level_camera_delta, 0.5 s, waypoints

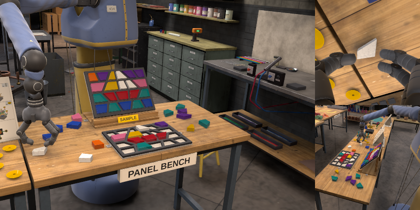R -468 645 1228, 1 100 0, 100 -1 4, 46, tips 0 -35 159, 15 34 161, -15 34 161. Base. Camera 693, 2 34 94, 100 -6 0

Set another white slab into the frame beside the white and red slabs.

R497506501500499500501t500500500i500500500m500500500
